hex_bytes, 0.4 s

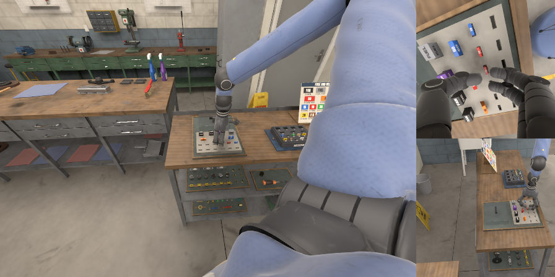R 70 561 640, 0 100 5, -30 5 -95, 12, tips 0 -18 158, 15 17 160, -15 16 160. Base. Head -37 40. Camera 612, 0 65 76, 100 0 0

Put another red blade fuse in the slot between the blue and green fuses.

80E80482F800800800EAD800800800800800800800800800800800800800800
